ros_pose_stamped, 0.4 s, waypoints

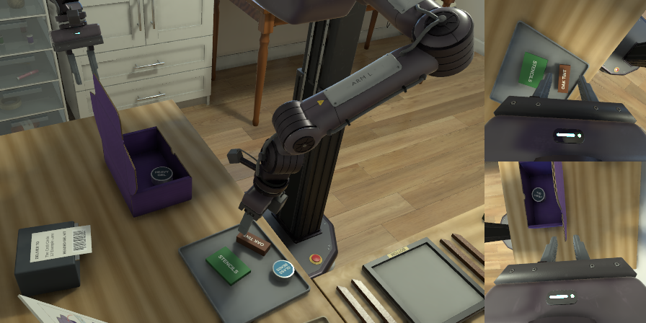R 597 -57 1031, -4 37 -93, 100 1 -4, 31. L 380 407 877, 12 -20 -97, -87 -49 0, 52. Base. Camera 788 1008 1623, -41 -66 -63, -88 48 7
right_pose: {position: {x: 0.5967, y: -0.0574, z: 1.0306}, orientation: {x: -0.693, y: -0.695, z: -0.121, w: 0.148}}
right_gripper: {position: 0.0314}
left_pose: {position: {x: 0.3803, y: 0.4072, z: 0.8771}, orientation: {x: 0.856, y: -0.504, z: 0.101, w: 0.058}}
left_gripper: {position: 0.0517}
base: {forward: 0.0000, left: 0.0000, turn_left: 0.000}

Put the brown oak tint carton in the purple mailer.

right_pose: {position: {x: 0.5967, y: -0.0571, z: 1.0306}, orientation: {x: -0.693, y: -0.695, z: -0.121, w: 0.148}}
left_pose: {position: {x: 0.3813, y: 0.4081, z: 0.8197}, orientation: {x: 0.854, y: -0.508, z: 0.096, w: 0.056}}
left_gripper: {position: 0.0455}
